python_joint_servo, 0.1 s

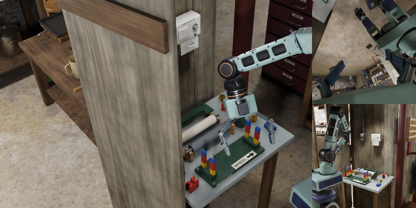R joints 5 16 39 112 13 82 54, 242 228 1108, -56 9 -83, -35 -92 14, 138. Torso joints 389. Base. Camera -433 871 2114, 69 -32 -65, -48 -87 -8
arm.servo_j([0.088, 0.273, 0.684, 1.948, 0.234, 1.430, 0.938])
arm.gripper.move(0.138)
torso.move(0.389)
base.move(0.000, 0.000, 0.000)

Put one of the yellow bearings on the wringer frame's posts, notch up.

arm.servo_j([0.135, 0.344, 0.885, 1.836, -0.008, 1.512, 0.965])
